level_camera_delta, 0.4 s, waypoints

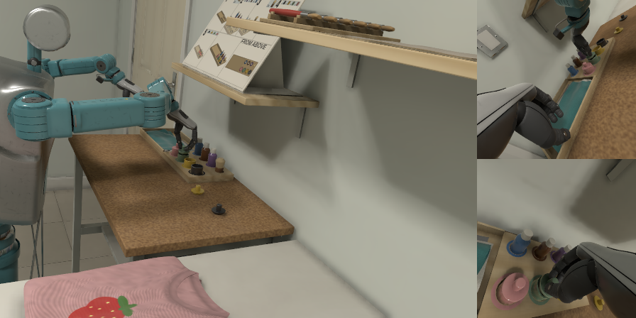R -128 486 1518, 0 100 0, 99 0 -11, 8, tips 16 36 124, 21 59 124, 4 58 126. L -354 441 1732, 18 98 0, -98 18 3, 23, tips 15 -28 124, 21 -65 125, 4 -66 125. Base. Camera 563, 5 32 95, 99 -15 0

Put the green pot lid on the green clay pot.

R501505500500500500492t499510497i500497499m500491496 L500500500500500500499t500500500i500500500m500499500 B500500500
